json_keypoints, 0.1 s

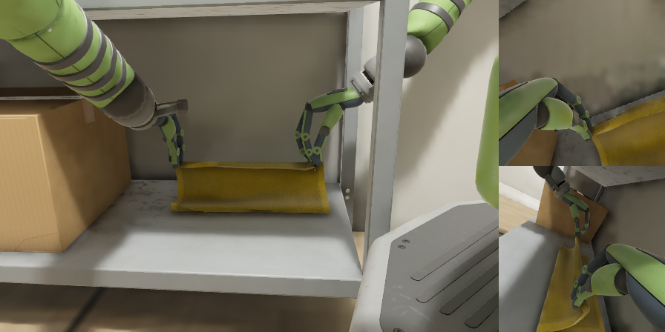R 600 -131 247, 12 21 -97, 82 53 22, 0, tips 14 32 146, 22 40 144, 6 48 145. L 796 78 245, 22 -33 -92, -73 56 -38, 0, tips 14 -33 146, 23 -46 143, 6 -48 144. Camera 46 469 498, 75 -58 -31, -62 -78 -3
{"right": {"points": [585.3, -156.4, 363.1, 591.7, -136.1, 244.5, 608.1, -125.5, 248.9], "thumb": [13.8, 31.8, 146.1], "index": [22.2, 39.6, 143.5], "middle": [5.7, 47.5, 144.6]}, "left": {"points": [769.5, 118.0, 355.0, 789.0, 84.0, 241.1, 803.6, 72.7, 248.7], "thumb": [14.4, -32.8, 146.3], "index": [23.4, -46.3, 143.4], "middle": [5.6, -48.4, 144.5]}}

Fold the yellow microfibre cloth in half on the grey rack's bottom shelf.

{"right": {"points": [604.3, -174.3, 336.2, 619.2, -160.3, 217.6, 635.7, -150.1, 222.5], "thumb": [16.2, 45.9, 145.2], "index": [19.7, 31.8, 139.4], "middle": [5.4, 40.1, 141.0]}, "left": {"points": [793.5, 91.8, 327.6, 818.3, 58.1, 214.7, 833.3, 47.6, 222.8], "thumb": [16.2, -48.0, 145.2], "index": [21.3, -38.9, 139.9], "middle": [5.4, -43.0, 141.4]}}
